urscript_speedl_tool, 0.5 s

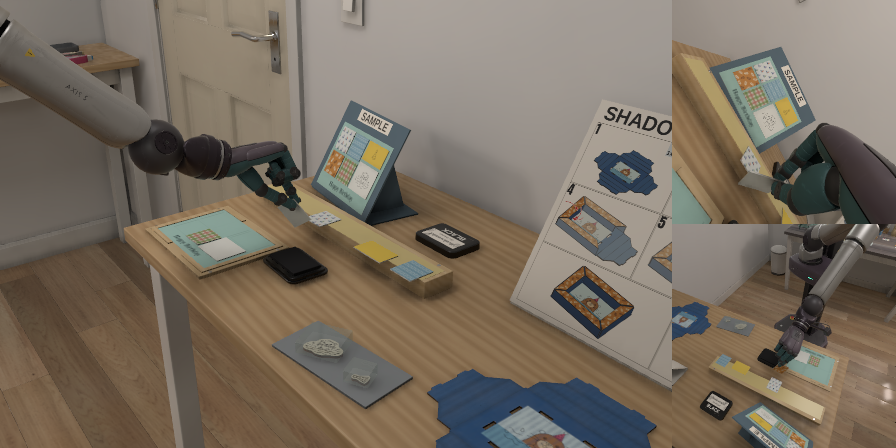R -77 449 1046, 60 80 2, 55 -43 71, 0, tips 14 40 124, 17 51 126, 7 45 62, -10 43 56, -22 42 51. Base. Camera 533, -1 43 90, 100 2 0

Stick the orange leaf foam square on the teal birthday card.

speedl(in_tool([0.154, -0.081, -0.091, -0.14, 0.41, 0.47]), a=5)
rq_move(255)
set_thumb([0.000, 0.000, 0.000])
set_index([0.000, 0.000, 0.000])
set_middle([0.000, 0.000, 0.000])
set_ring([0.000, 0.000, 0.000])
set_little([0.000, 0.000, 0.000])
set_base([0.000, 0.000, 0.000])
